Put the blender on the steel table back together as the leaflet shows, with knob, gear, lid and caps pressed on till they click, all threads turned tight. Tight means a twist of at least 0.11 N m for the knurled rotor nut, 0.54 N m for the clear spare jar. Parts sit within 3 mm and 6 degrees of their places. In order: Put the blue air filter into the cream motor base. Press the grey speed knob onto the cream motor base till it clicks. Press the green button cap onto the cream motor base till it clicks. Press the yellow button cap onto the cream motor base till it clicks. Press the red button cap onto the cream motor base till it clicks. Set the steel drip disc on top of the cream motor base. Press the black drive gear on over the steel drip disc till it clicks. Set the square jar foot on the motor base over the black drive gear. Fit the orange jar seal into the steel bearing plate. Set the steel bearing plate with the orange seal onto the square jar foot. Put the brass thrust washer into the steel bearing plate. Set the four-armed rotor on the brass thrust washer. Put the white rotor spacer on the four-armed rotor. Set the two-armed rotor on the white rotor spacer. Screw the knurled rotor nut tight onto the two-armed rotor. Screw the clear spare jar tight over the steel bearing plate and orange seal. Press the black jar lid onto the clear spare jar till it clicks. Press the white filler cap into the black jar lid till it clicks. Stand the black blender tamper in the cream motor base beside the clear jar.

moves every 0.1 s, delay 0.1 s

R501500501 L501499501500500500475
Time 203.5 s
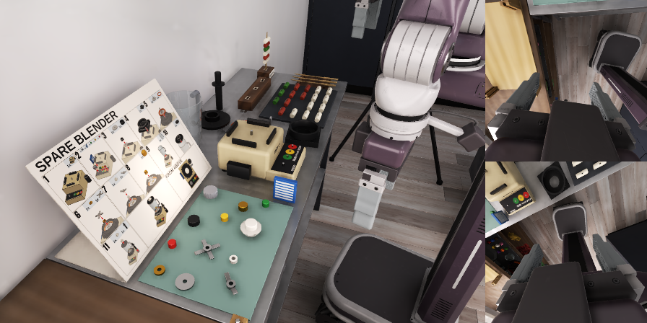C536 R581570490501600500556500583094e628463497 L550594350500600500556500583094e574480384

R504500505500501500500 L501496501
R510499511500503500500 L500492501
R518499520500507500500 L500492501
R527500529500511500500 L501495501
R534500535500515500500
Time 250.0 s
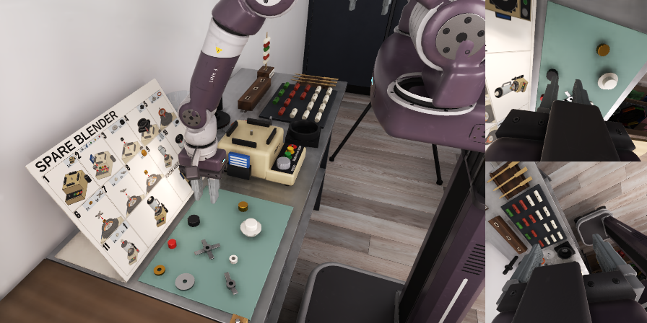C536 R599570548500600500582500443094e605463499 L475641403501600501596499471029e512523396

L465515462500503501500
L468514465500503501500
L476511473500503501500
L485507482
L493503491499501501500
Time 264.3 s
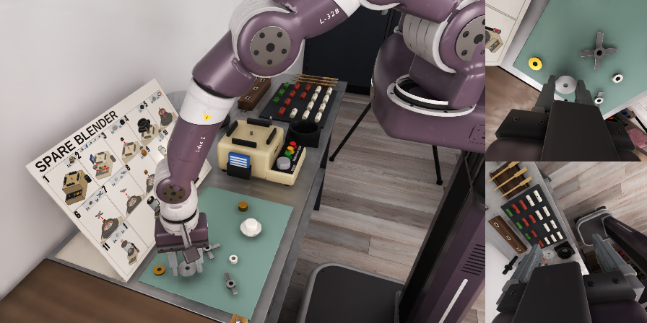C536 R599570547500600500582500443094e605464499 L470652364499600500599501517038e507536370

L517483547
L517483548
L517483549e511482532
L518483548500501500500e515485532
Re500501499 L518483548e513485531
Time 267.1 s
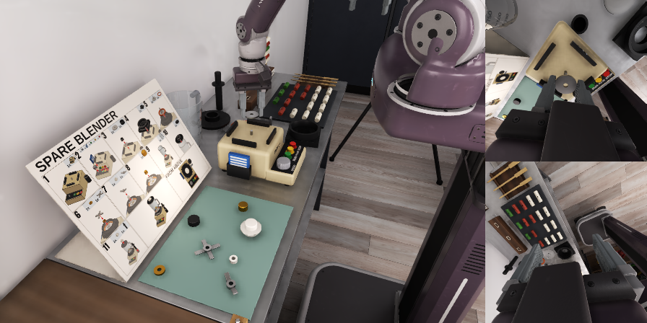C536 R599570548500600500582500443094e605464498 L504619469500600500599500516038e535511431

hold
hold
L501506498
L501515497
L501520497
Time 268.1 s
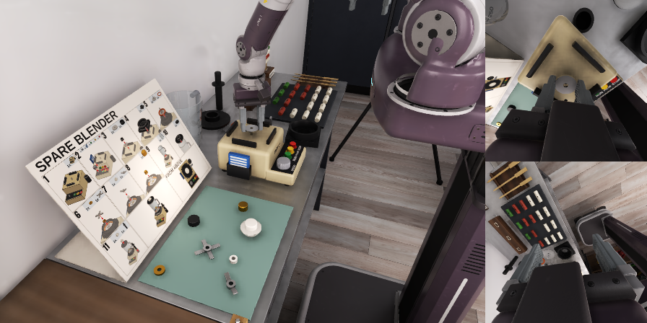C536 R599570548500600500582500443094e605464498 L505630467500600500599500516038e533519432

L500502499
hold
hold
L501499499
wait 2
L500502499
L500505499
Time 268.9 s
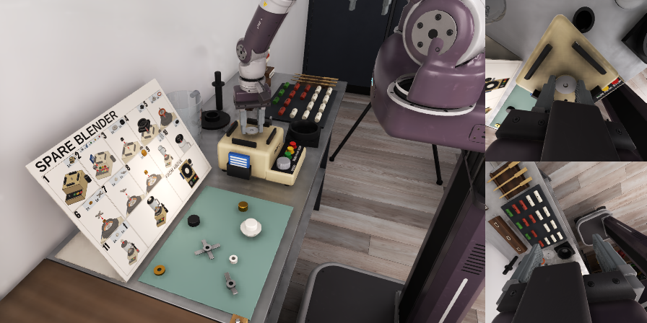C536 R599570548500600500582500443094e605464498 L505631467500600500599500516038e533520433

L501506499
L501504499
hold
hold
hold
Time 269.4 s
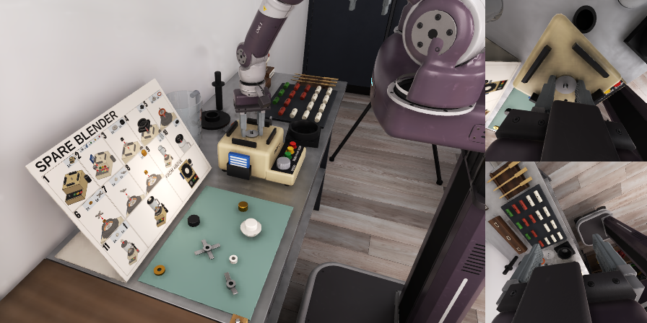C536 R599570548500600500582500443094e605464498 L505633468500600500599500516038e533522433

hold
L501499499500500500510
L501499499500500500508
hold
L500499499
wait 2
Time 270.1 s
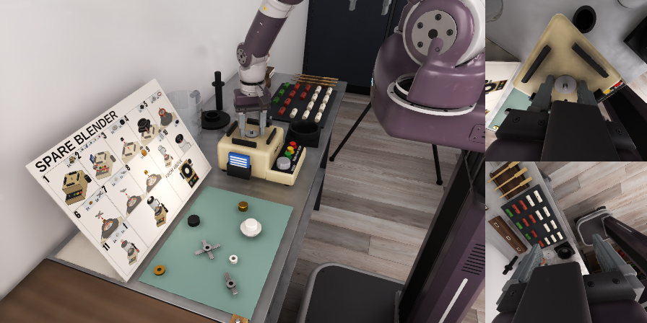C536 R599570548500600500582500443094e605464498 L505633468500600500599500516046e533522433

hold
L501491499
L500483497
L493480486500499500500
L485483472500497500500
L479490461500496500500
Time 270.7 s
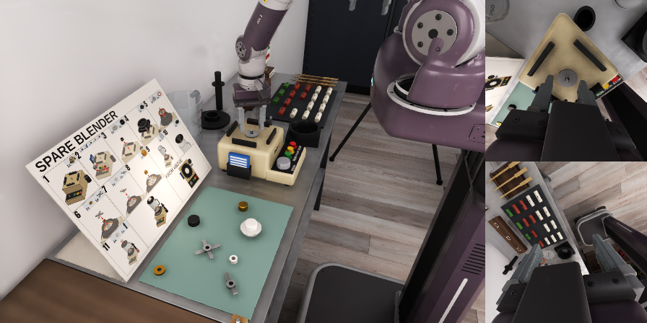C536 R599570548500600500582500443094e605464498 L504629467500600500599500516046e532517431

L476497455500495500493
Re500499501 L475502453500495500500e485500474
L475506454500495500500
L476513456499495500500
L477520457499494500500
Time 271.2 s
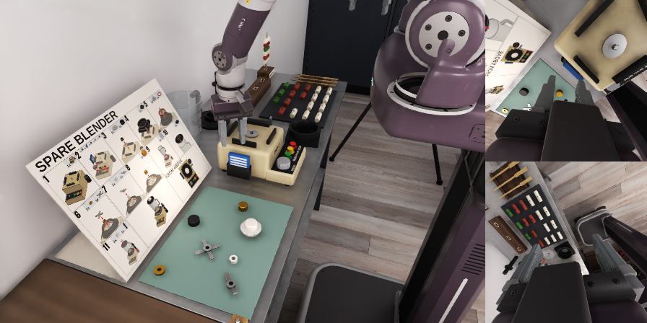C536 R599570548500600500582500443094e605463499 L490627442500600501597499525039e524514417

L477523457499494501500
L476524457500495501500
L476524458500495501500
L478523458499495501500
L479522460499496501500
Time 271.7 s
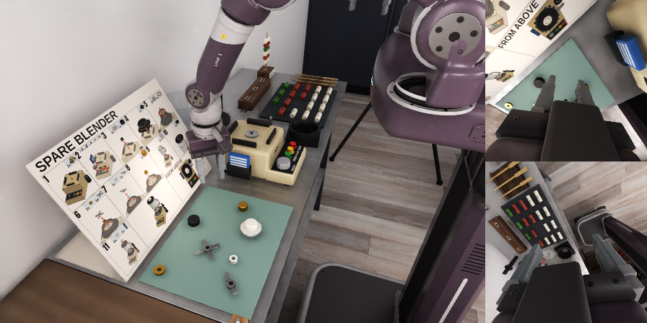C536 R599570548500600500582500443094e605463499 L478639420501600501594499535039e514524405

L481520465500496501500
L486514474500497501500
L491509482
L495504491
L500501497500499500500
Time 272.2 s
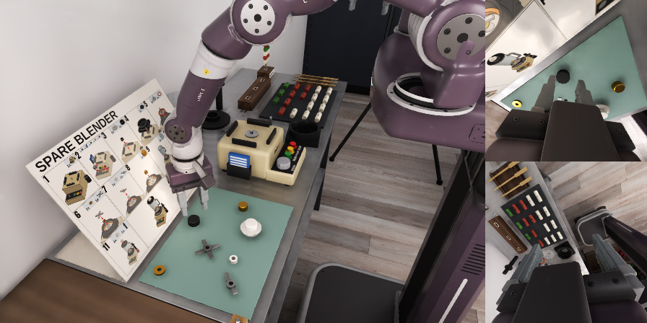C536 R599570548500600500582500443094e605463499 L468648404500600501591500541039e508534395

hold
hold
hold
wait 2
L500500500
hold
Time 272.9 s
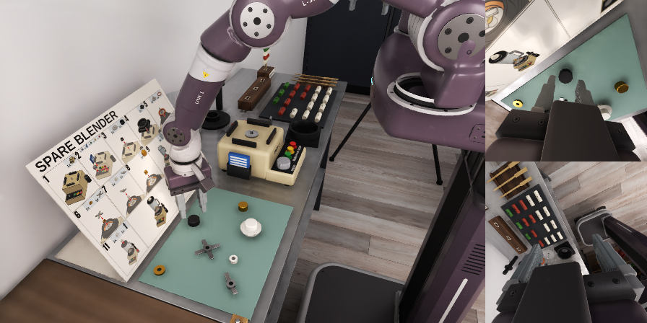C536 R599570548500600500582500443094e605463499 L468649403500600500591500541039e508534395

L501499500
hold
hold
L500504499
L500509499
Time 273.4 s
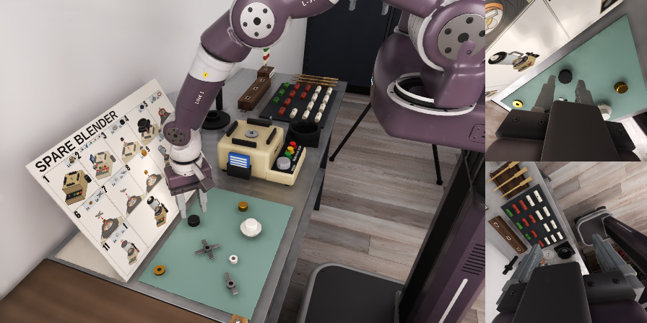C536 R599570548500600500582500443094e605463499 L468649403500600500591500541039e508534395

L500513499
L501514500
L501513500
L501510499
L501505499
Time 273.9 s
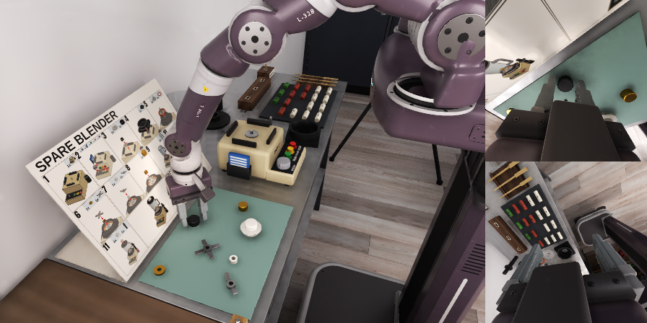C536 R599570548500600500582500443094e605463499 L468656403500600500591499541039e507541395

hold
hold
L500499499500500500461
hold
hold
hold
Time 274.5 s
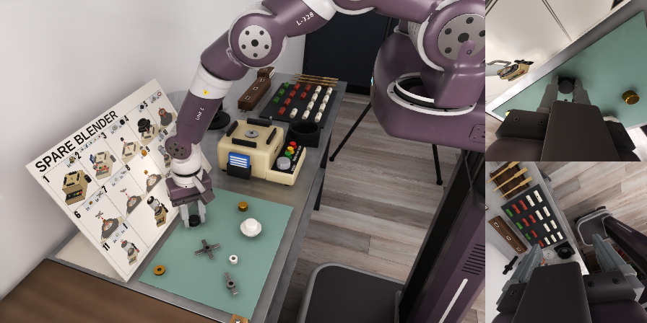C536 R599570548500600500582500443094e605463499 L468657403500600500591500541029e507542395

L501498500
L502492501
L504484504
L509477515500498500500
L516474527500497500500
L520473534500496500500
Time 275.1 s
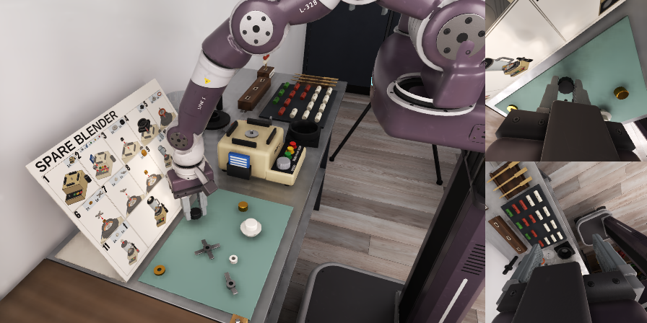C536 R599570548500600500582500443094e605463499 L469652405500600500591500542029e508536397

L523473538500496499500
L523473539500496499500
L523473539500496499500
L524473539500496499500
L524473540501496499500
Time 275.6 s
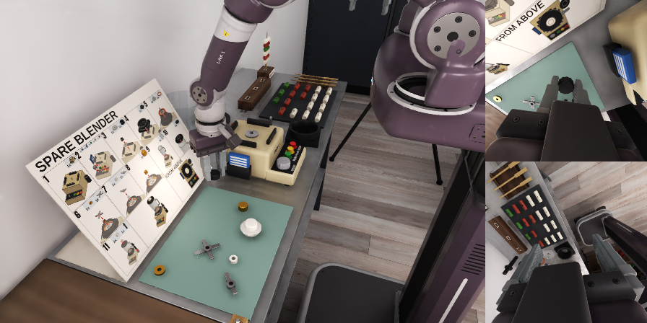C536 R599570548500600500582500443094e605463499 L481637427499600500587501549029e516521410

L524475541501496500500e521483520
L524478541500495500500e521487520
L525482542500495499500e519491521
L525486543501495499500e517496523
L524489541501495499500e517498522
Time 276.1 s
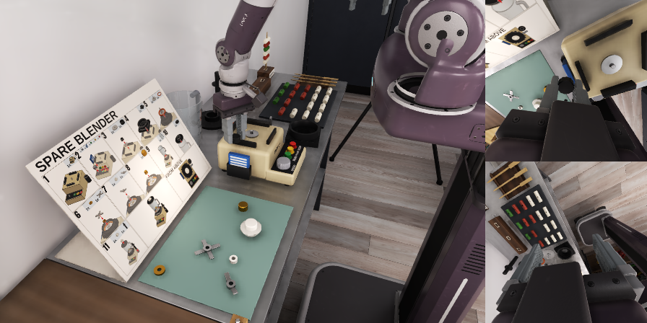C536 R599570548500600500582500443094e605463499 L494624449499600499582501557029e528513421

L522490537501495500500e515500519
L517493528500496500500e512501514
L511495517e507501510
L505497507501499499500e503501504
L501498502
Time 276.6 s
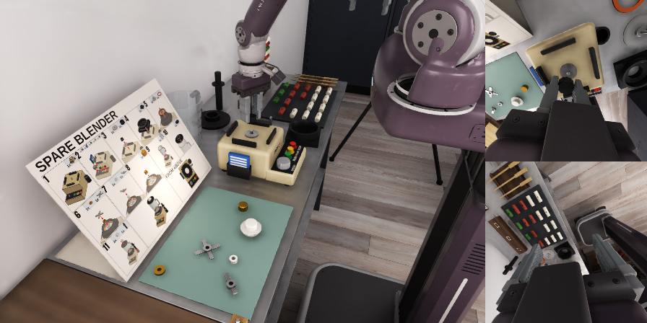C536 R599570548500600500582500443094e605463498 L504620467500600499578501563029e535512430

hold
hold
L501506500
L501513500
L500517499
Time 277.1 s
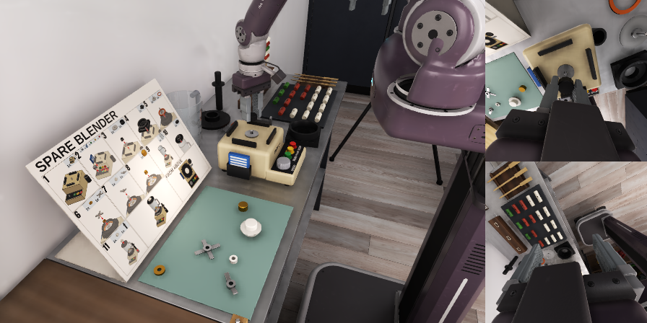C536 R599570548500600500582500443094e605464498 L504620468500600500578500563029e535513431

L499516499
L500513498
L501509498
L501506499
L501504499
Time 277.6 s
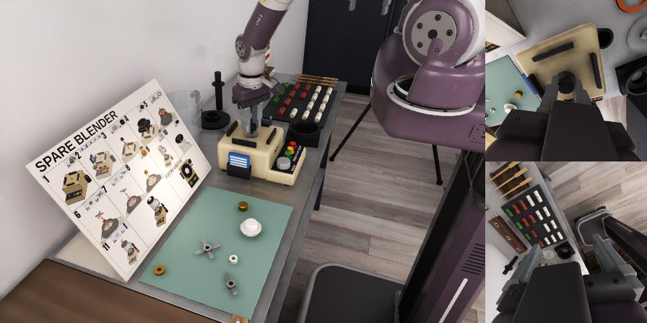C536 R599570548500600500582500443094e605464498 L504629468500600500578500563029e533519432

L501502499
hold
hold
L500502500
L501505500
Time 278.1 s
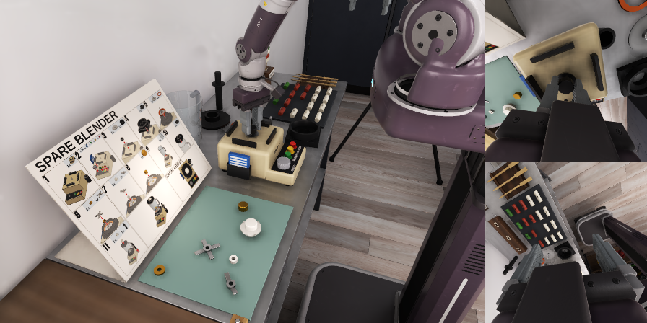C536 R599570548500600500582500443094e605464498 L504630468500600500578500563029e533521432

L501506500
L501506500
L501509500
L501512500
hold
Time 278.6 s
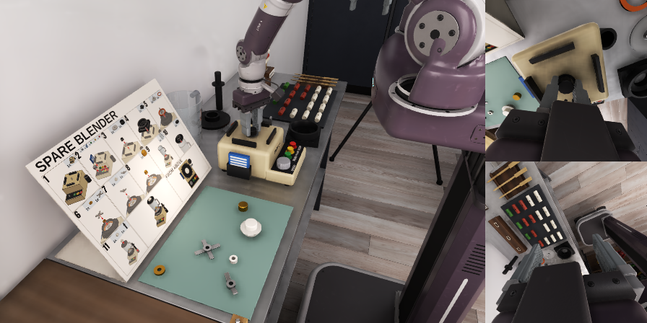C536 R599570547500600500582500443094e605464499 L504632468500600500578500563029e533522433

hold
L501511500
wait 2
L501508500
L501504500
L501501500
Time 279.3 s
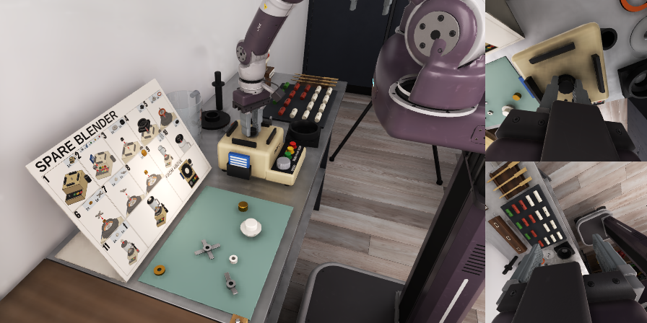C536 R599570547500600500582500443094e605464499 L504632468500600500578500563029e533522433

L501498500
hold
hold
hold
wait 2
L501499500500500500510
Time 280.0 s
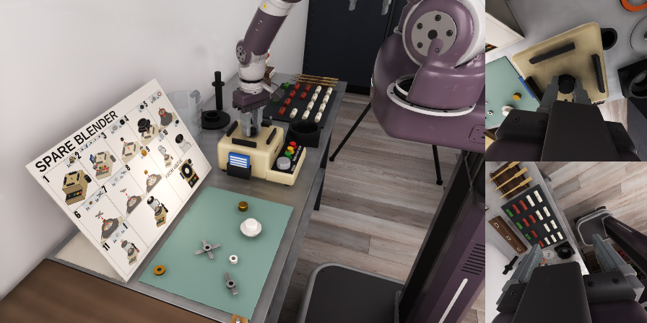C536 R599570548500600500582500443094e605464498 L504632468500600500578500563029e533522433

L501499500500500500506
hold
hold
L500499498
hold
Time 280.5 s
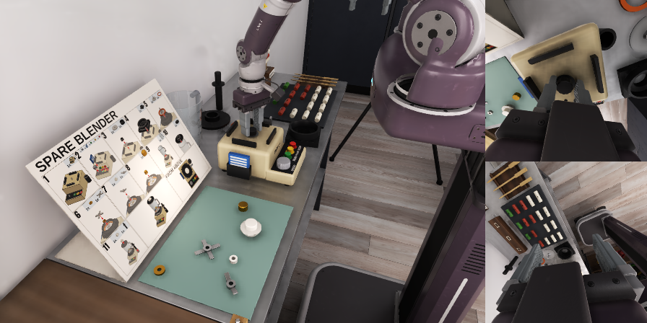C536 R599570548500600500582500443094e605464498 L504632468500600500578500563035e533522433

hold
hold
L501492499
L503484500500499500500
L515484507500494500500
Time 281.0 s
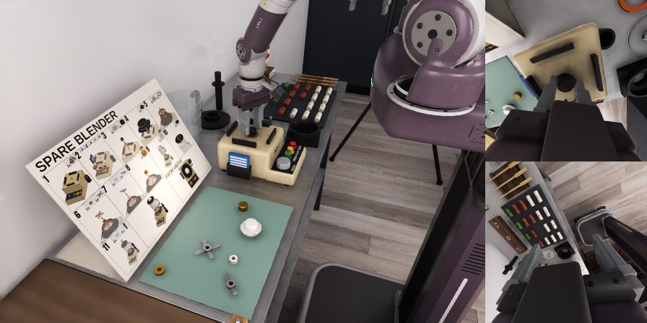C536 R599570548500600500582500443094e605464498 L504630468500600500577500563035e533520433

L529488516500488500500
L539493522500484500500
L543497526500482500492
L545499526500481500500
L544502525501481500500
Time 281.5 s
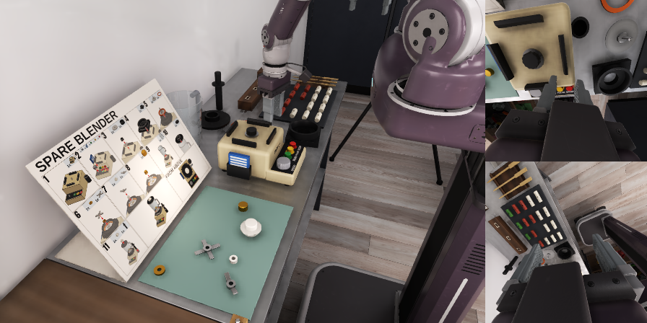C536 R599570548500600500582500443094e605464498 L522625479500600499558501581027e543516437

L540514522501482500500
L535527519501485499500
L529532517501487499500
L525531515501489500500
L518523510501492500500
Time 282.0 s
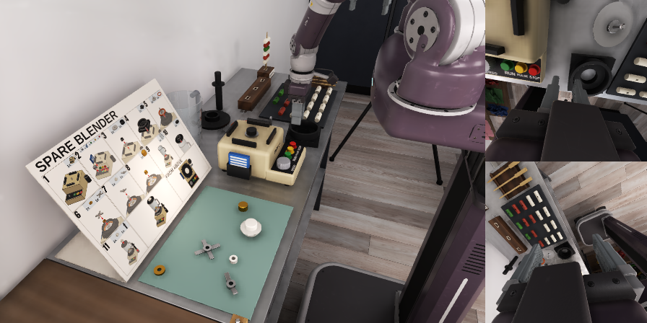C536 R599570548500600500582500443094e605464498 L542637490500600499532501595027e554525446

L512515506501495500500
L506507503501497500500
hold
hold
hold
hold
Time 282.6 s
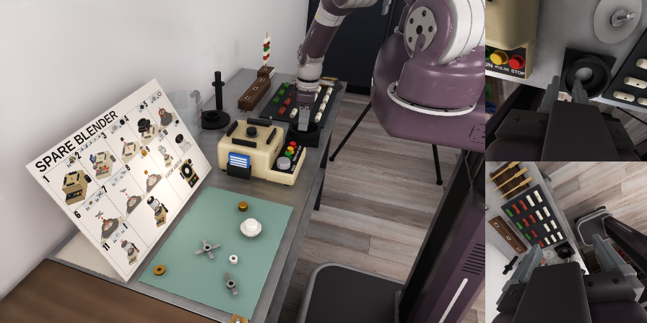C536 R599570548500600500582500443094e605464498 L546643493500600500525500597027e558533449

hold
L500500498
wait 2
L500499499
hold
L500502499
L500508498500499500500
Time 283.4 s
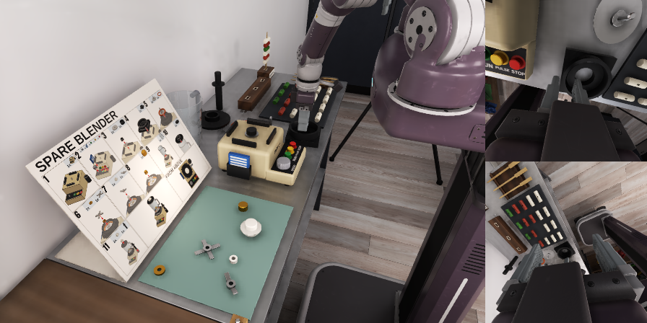C536 R599570548500600500582500443094e605464498 L546643493500600500525500597027e558533449

L500514498
L500516499
L501516499
L501514499
L500509499
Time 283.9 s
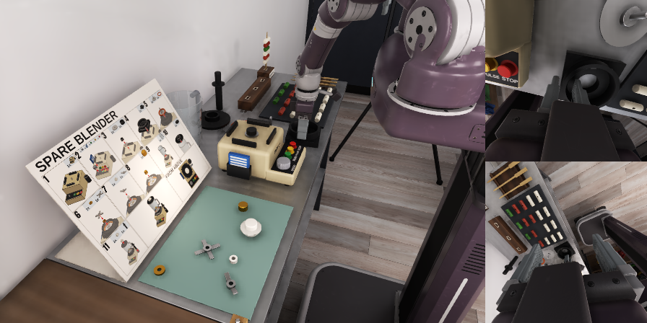C536 R599570548500600500582500443094e605464498 L546651492500600500524500597027e557539449

L500503499
hold
hold
hold
L500499499500500500473
hold
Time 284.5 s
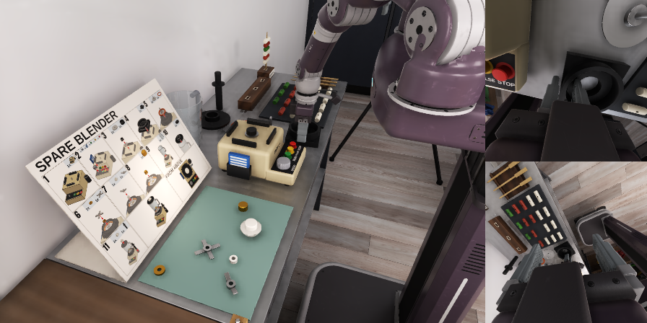C536 R599570548500600500582500443094e605464498 L546653492500600500524500597027e557542449

hold
hold
L500495499
L500488499
L499477499
L496467496
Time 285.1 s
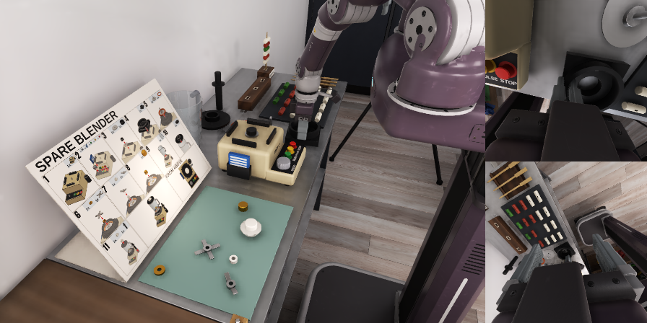C536 R599570548500600500582500443094e605464498 L546651492500600500524500597010e557540449

L490460492e495467489
Re500500501 L483456487500501500500e492464486
Re500501500 L479456484500502500500e489461486
L478457482499502500500
L473463480500502500500
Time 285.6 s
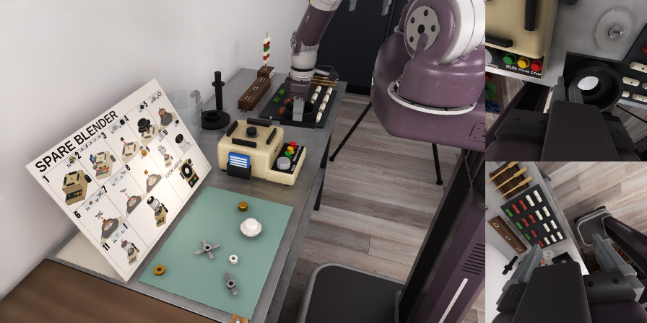C536 R599570548500600500582500443094e605463498 L539630488500600500526500597010e554521444

L467476475500503500500
L462487472499503500500
L459493470499502500500
L458496468500502500500
L458496469500503500500
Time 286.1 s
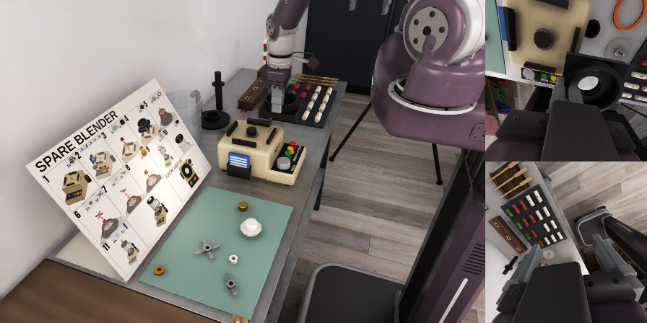C536 R599570548500600500582500443094e605463498 L521619475500600500531500595010e544510434

L461496470
L464496472500502501500
L471497477500502501500
L480498484
L488498491
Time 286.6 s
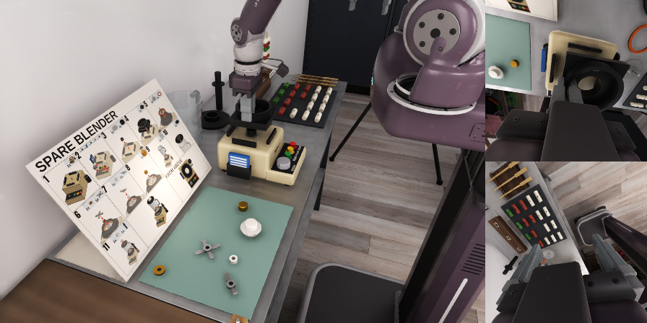C536 R599570548500600500582500443094e605463499 L502617461500600500534500594010e533509426

L495498496
hold
hold
L505505497501501500500
L509511495
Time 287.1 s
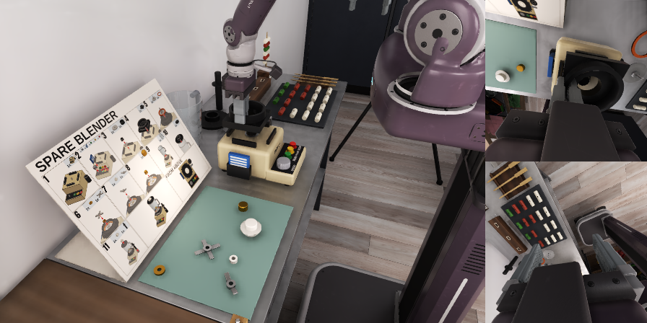C536 R599570548500600500582500443094e605463499 L497617458500600499535501594010e531509425

L508512496500501499500
L504511497
L502510499
L501508499
L501504499
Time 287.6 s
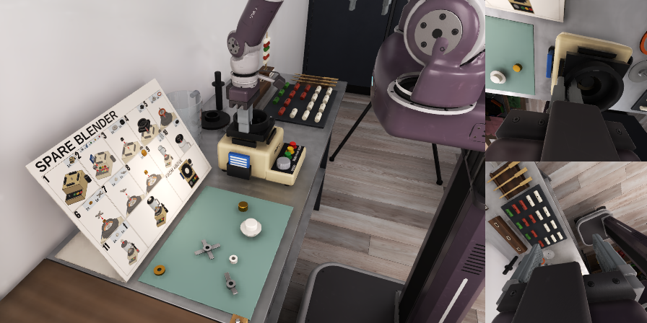C536 R599570548500600500582500443094e605463499 L500624457501600499536501593010e531513426

hold
hold
hold
hold
L500502499
L500504499
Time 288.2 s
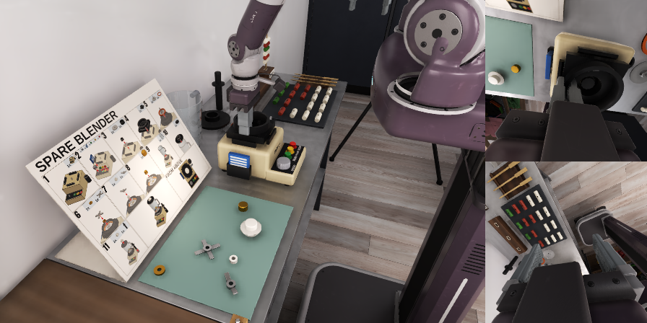C536 R599570548500600500582500443094e605463499 L500626457500600499536501593010e531514426

L500504499
L501503499
L501502499
L501500498
hold
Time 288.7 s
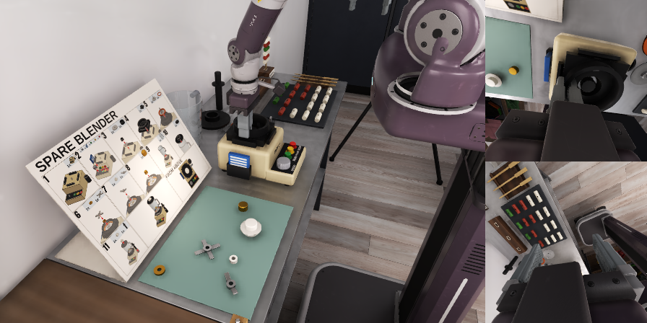C536 R599570548500600500582500443094e605463499 L500628457500600500536500593010e530516426

hold
hold
L500499499499500500511
hold
hold
hold
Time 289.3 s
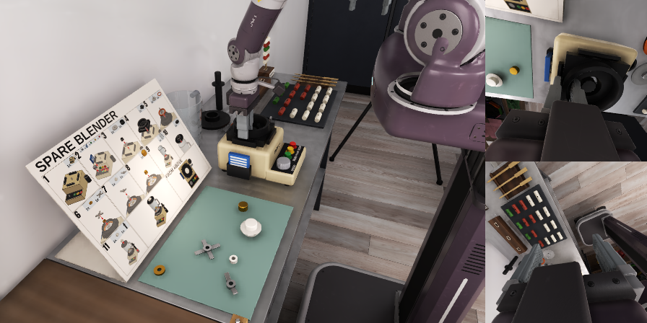C536 R599570548500600500582500443094e605463499 L500628457500600499536501593021e530516426

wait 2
R494504497500497500500 L501491498
R485511494500493500500 L500482496
R474520491500488500500 L494479485500501500500
R464526489501484500500 L486482472501502500500
R458530488501481501500 L480493461501503500500
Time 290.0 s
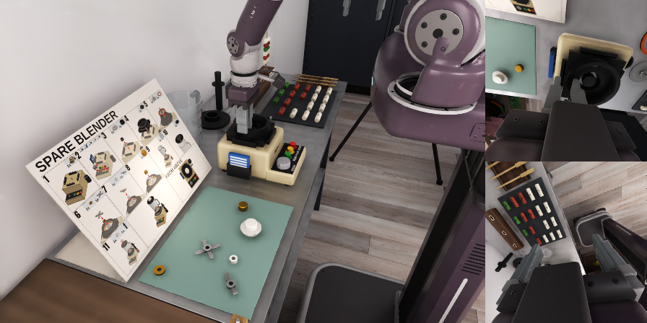C536 R594574547500600500586500449094e602465501 L500623456500600499536501593021e530511424

R456532487500480501500 L477506455500503500512
R456534487500480501500 L477514453499503500500
R456534487500480501500 L477517453499502500500
R456533487500480501500 L477517453500502500500
R457533486500481501500 L477517453500503500500
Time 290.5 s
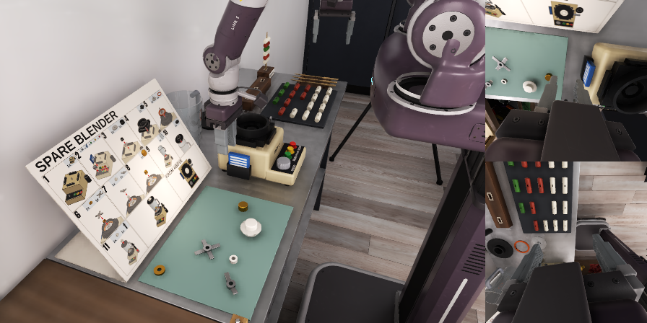C536 R569593540501600500599499486094e585475510 L487625431500600500541500591033e522511411

R456533486501482501500 L476518453500503501500
R456533487501482501500 L476518453500503501500
R456533487500483501500 L477518452499503501500
R456533487500484501500 L477518453499503501500
R456533487500485502500 L476518453500504501500
